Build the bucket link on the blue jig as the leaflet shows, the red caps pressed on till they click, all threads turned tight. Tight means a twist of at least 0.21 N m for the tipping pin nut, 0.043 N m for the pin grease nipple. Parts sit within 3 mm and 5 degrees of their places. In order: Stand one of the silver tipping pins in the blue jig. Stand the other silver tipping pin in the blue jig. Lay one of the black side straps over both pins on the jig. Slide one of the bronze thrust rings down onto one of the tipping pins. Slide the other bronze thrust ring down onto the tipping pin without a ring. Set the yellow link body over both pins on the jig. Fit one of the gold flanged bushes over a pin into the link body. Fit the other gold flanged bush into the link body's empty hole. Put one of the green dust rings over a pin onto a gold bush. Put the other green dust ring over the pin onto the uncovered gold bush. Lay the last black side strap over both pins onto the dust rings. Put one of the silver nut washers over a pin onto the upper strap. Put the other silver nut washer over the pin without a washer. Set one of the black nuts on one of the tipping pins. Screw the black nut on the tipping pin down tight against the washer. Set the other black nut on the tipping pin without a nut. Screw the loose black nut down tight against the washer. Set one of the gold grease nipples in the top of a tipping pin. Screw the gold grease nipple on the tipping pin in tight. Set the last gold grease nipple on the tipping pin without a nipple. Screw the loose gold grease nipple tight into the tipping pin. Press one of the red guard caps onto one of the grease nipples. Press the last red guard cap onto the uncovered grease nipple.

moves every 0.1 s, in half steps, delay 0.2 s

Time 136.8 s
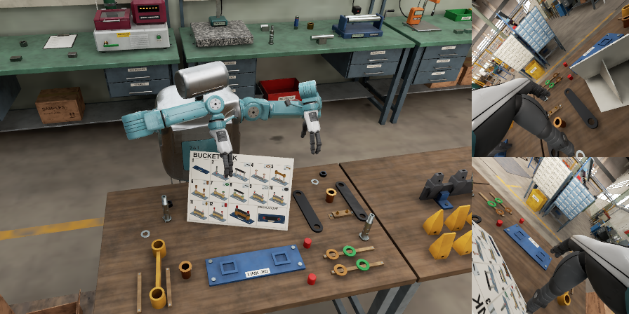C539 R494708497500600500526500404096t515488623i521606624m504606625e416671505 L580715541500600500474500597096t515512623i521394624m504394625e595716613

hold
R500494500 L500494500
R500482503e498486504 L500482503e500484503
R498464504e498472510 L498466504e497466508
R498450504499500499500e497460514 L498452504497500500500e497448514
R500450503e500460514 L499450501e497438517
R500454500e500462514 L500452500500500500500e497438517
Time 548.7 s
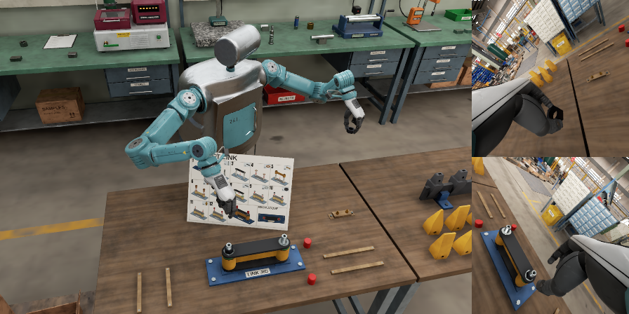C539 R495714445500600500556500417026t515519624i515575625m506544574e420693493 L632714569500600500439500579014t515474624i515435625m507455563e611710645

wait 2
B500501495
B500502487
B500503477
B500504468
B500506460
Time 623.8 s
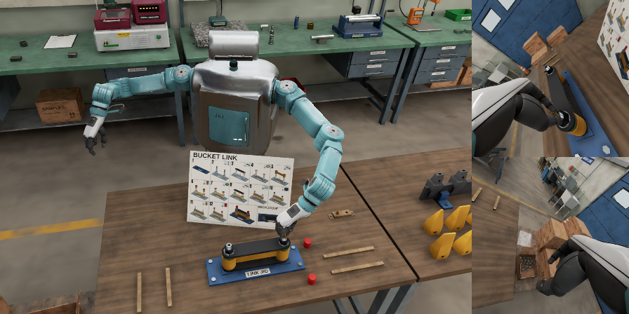C539 R365714527500600500456500410026t515519624i515575625m506544574e369692616 L547743444500600500595500530000t517463624i516443625m507455563e589693516

L502500496500488500500i500499500
L503500497500458500500t499501500i499498500e556498524
L501500499500434500500t499501500i500498500
L500500500500420500500t499502500i500498500
L500498500499414501500
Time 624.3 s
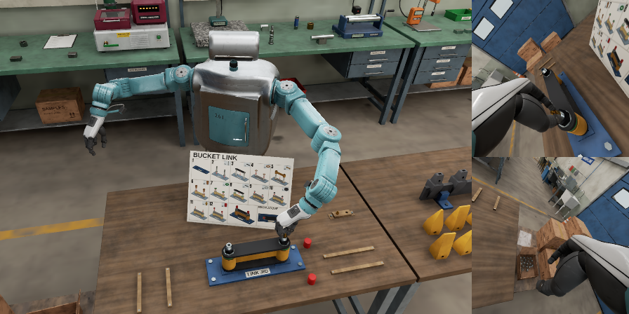C539 R365715526500600500456500410026t515519624i515575625m506544574e369693616 L548743443501600500589499545004t517466624i516439625m507455563e594693518

L500498500499414501500t500502500m500500501
L499500501500414503500t499502500i499499500m500499503
L497500500500410503500t499502500i499499500m500502507
L499498499499404501500i499498500m500501504
L499498499500400500500t499501500m500503505
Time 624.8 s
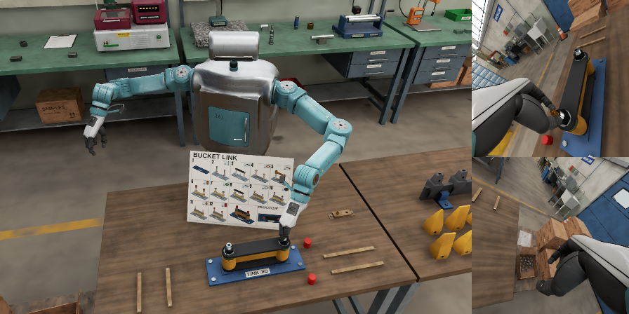C539 R365714526500600500456500410026t515519624i515575625m506544574e369693616 L548743444500600501532499595007t516469624i516438625m507455566e601690523

L499500499500398500500m499501504
L500500497500396500500
L501502499501396499500
L500502500501396499500m500499502e406502463
L499500501501396499500i500501500m500499502
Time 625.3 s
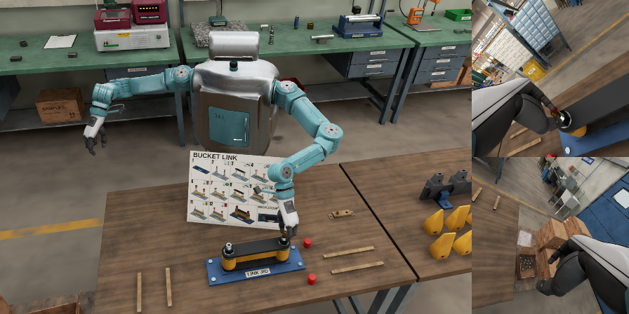C539 R365714526500600500456500410026t515519624i515575625m506544574e369693616 L548743443499600500444499583008t516470624i515436625m506458572e587692515

L500500503501406499500t499496500i500505500
L498502504501422499500
L500502503501450499500t500496500i501505500
L499500501t500499500
Lt501495498i501506498m500500499
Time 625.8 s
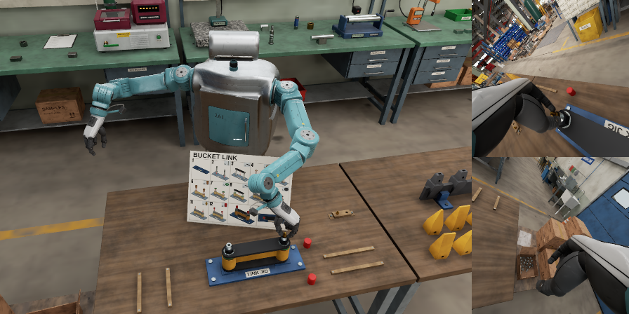C539 R365715526500600500456500410026t515519624i515575625m506544574e369692616 L547743443499600500403499524003t515466624i516440626m506457574e565692510

Lt501489497i501511496m500500497
Lt501486496i502513495
Lt501487496m500500497
Li502512496m500500497
L500500500500508500500m500500497
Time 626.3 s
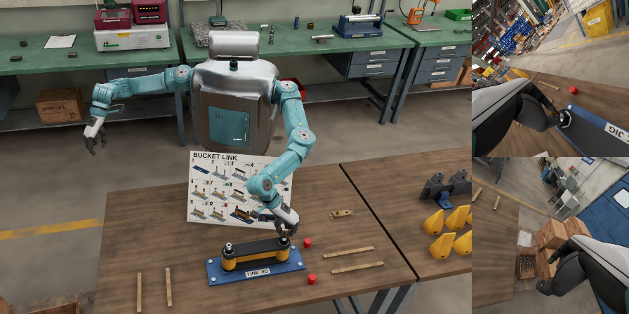C539 R365715526500600500456500410026t515519624i515575625m506544574e369692616 L547743444500600500403500522000t515464624i516443625m506456571e564692510

L500500500500532500500m500500497
L501500499500558500500i502513495m500500497
L501500499500582500500e593492519
L500500500500596500500m500500497
L500500500500602500500
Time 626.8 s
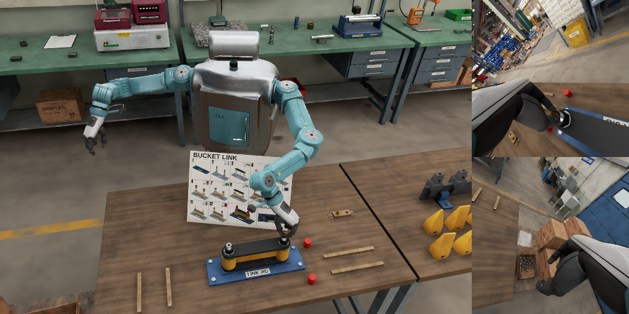C539 R365715526500600500456500410026t515519624i515575625m506544574e369693616 L547743443500600500418500557000t515464624i516443625m506456567e576692512

L500500500501602501500m500500497
L501500501501604501500
L503500500500604503500
L501500499500600503500m500499499e549490531
L501500499499598501500
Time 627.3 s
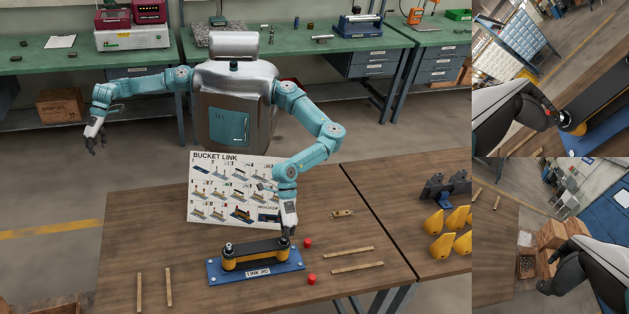C539 R365714526500600500456500410026t515519624i515575625m506544574e369693616 L547743444500600501496499600000t515464624i516443625m506456563e598691521

L501498499499592501500
L501500499499588501500
L501500499501586501500
L501500499501586501500
L503500497500584500500
